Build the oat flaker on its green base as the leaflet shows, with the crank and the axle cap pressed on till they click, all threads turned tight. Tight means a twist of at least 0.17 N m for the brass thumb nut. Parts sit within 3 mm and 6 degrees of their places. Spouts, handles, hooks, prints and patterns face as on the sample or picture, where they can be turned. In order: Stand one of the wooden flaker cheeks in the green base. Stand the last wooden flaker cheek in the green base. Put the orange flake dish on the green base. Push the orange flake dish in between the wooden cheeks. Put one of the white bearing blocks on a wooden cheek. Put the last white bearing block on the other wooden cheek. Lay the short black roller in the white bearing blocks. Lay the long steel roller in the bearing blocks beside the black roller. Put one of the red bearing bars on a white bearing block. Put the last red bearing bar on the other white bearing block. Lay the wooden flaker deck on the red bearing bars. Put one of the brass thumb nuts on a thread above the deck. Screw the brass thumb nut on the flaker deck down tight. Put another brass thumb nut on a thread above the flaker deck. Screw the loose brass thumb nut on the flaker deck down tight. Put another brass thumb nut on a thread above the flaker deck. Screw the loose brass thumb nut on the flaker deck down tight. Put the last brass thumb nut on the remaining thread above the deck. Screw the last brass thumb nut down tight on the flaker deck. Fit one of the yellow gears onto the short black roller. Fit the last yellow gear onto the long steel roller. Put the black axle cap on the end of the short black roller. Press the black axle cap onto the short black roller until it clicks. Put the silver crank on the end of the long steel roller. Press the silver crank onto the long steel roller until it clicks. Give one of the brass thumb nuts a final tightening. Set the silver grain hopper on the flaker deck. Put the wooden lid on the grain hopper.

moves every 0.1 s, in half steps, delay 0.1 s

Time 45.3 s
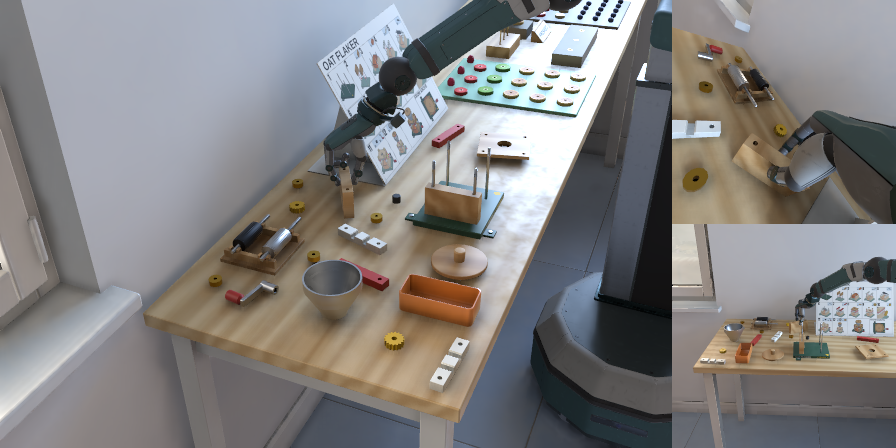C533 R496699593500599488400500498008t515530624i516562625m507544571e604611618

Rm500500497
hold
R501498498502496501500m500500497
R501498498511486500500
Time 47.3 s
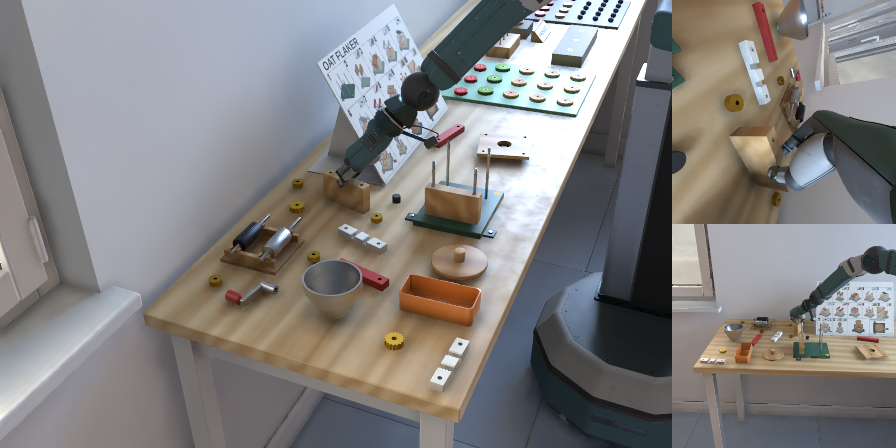C533 R497699592457583536436500423008t515531624i515562625m507544563e605601614

R502500501500500500500
hold
R500500500
R500496500
R503474497
R509450489
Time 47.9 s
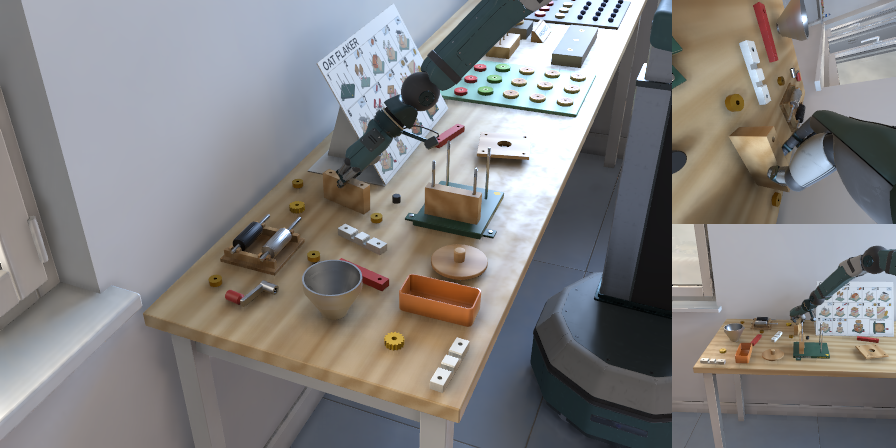C533 R497698592457583536436500423008t515531624i515562625m507544563e605599614

R526436465499496497500
R545436441498494495500
R555436428496492494500
R559438423496492494500
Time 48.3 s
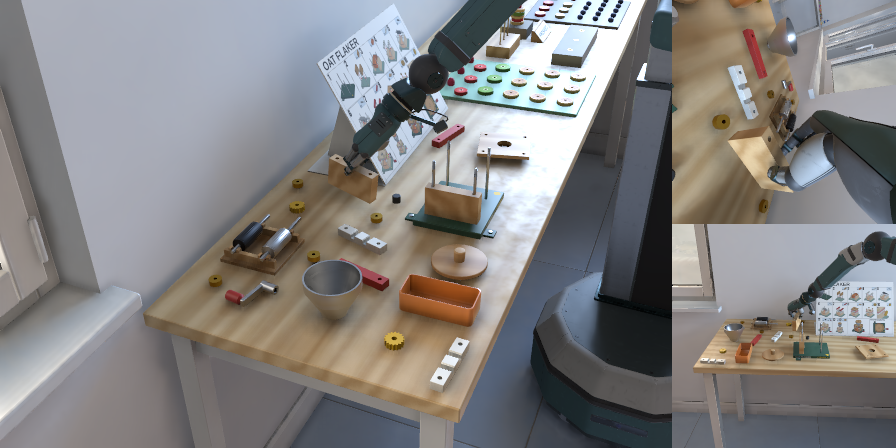C533 R502687584457584534438500421008t515531624i515562625m507544563e608587611

R559438423496492494500
R559440423496492494500
R561440424496492494500
R560440425496492494500
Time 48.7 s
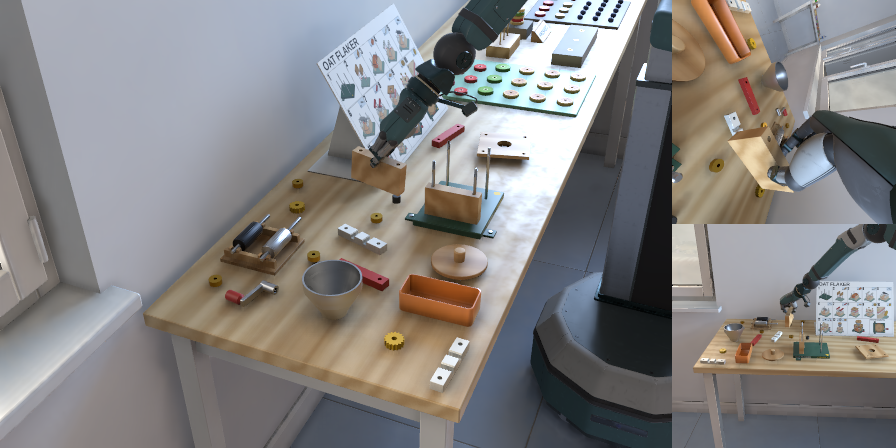C533 R515674568458586528444500417008t515531624i515562625m507544563e615572605

R559440427496492494500
R556444430496492494500t502516496m500501500
R545458445498494495500
R531470463500496496500
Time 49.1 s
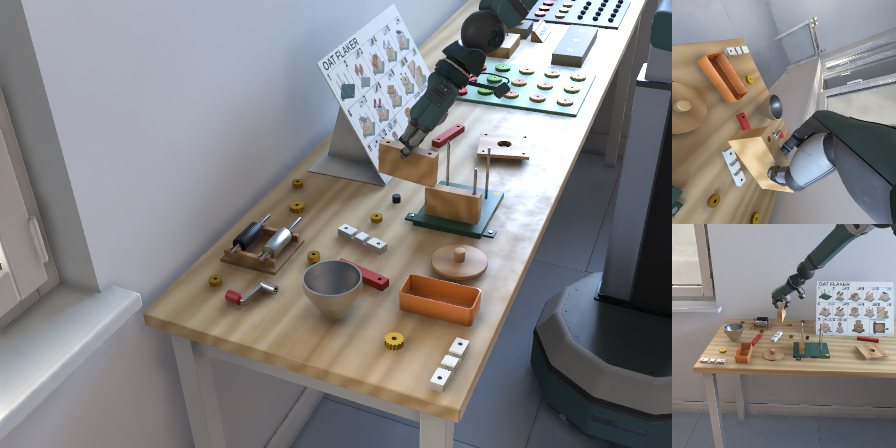C533 R527661552460589523449499414008t515531624i515562625m507544563e623561600

R517484479
hold
R501500498500500500500
hold
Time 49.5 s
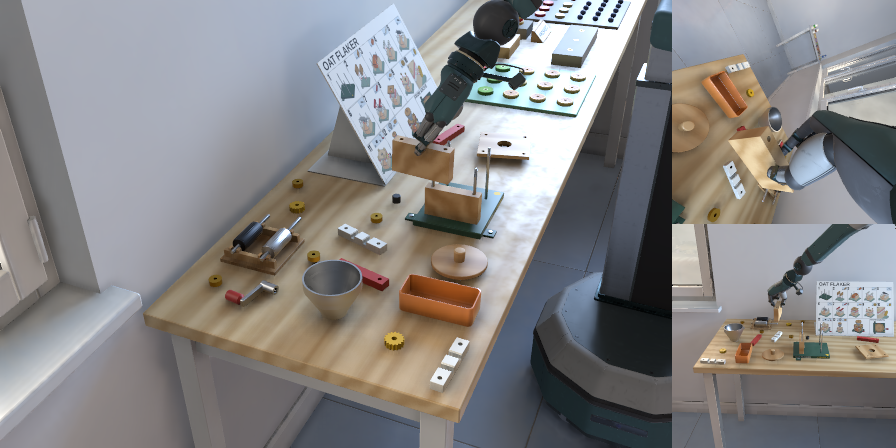C533 R532657547462590522450500413008t515531624i515562625m507545563e626558599

B499500500
B493500502
B483500505
B470500509
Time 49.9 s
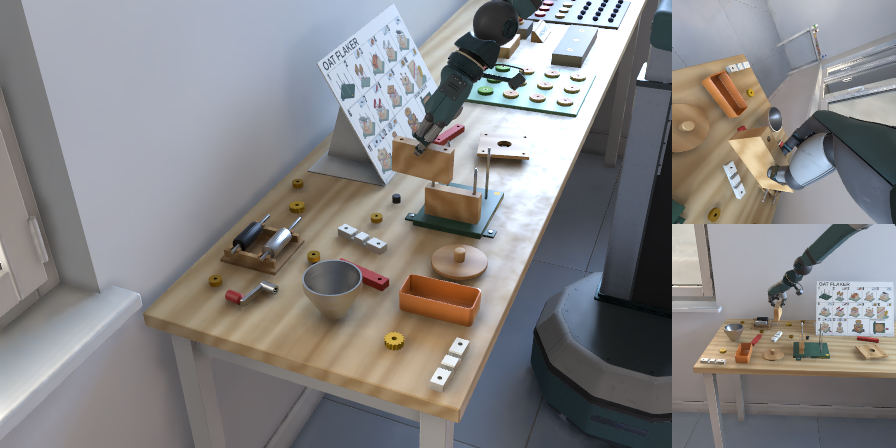C533 R532658548462590522451500413008t515531624i515562625m507545563e626558599

B458499513
B448499516
B441499517
B437499517
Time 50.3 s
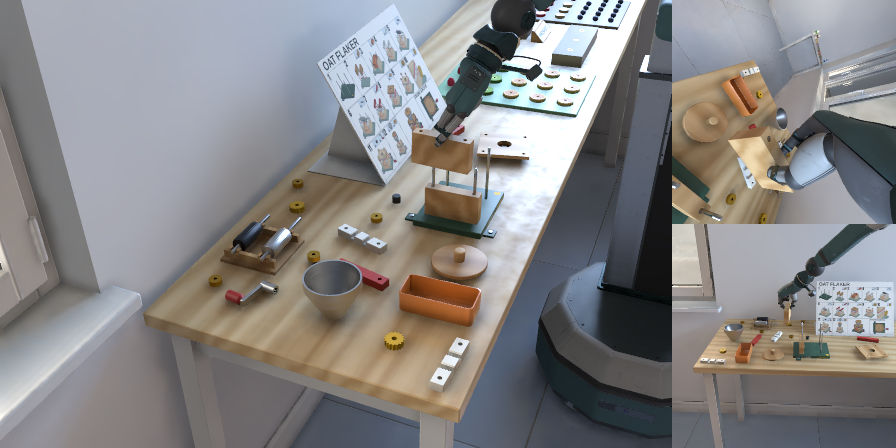C533 R543657557461590521454500411008t516531624i515562625m507545563e635558612

B435499519
B436499518
B440499517
B447499515
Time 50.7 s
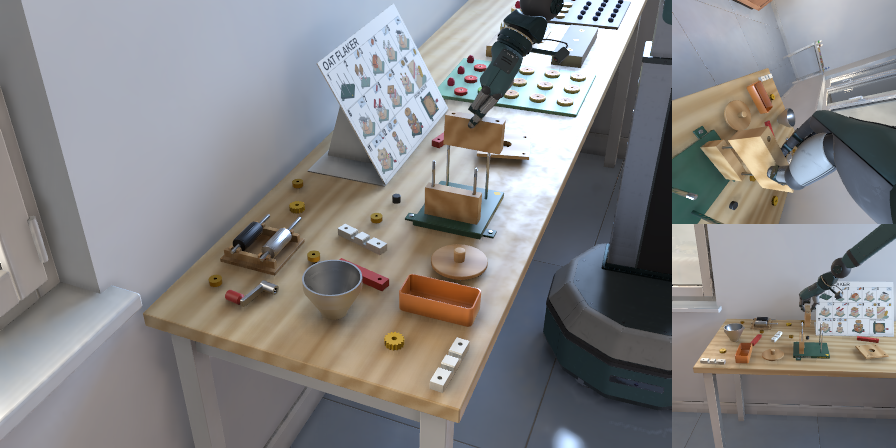C533 R560657574460590518459500409008t515531624i515562625m507545563e649558634

B455499513
B466499510
B478500505
B490500501
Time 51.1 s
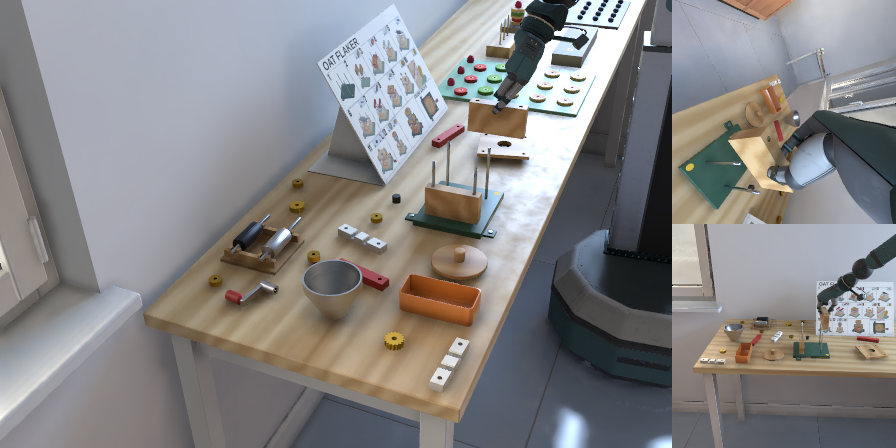C533 R573657587459590516462500407008t515531624i515562625m507545563e659558649

hold
hold
hold
hold
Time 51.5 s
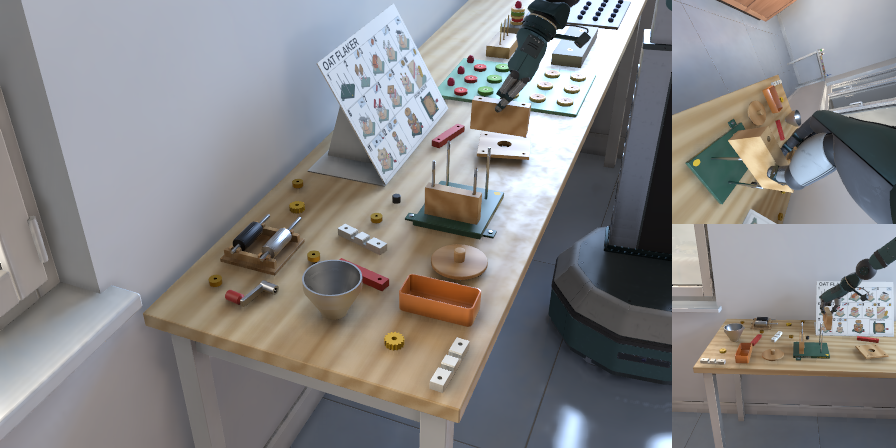C533 R574657588459590517463500407008t515531624i515562625m507545563e660558652

hold
hold
R481504503500502500500
R460506507500504500500
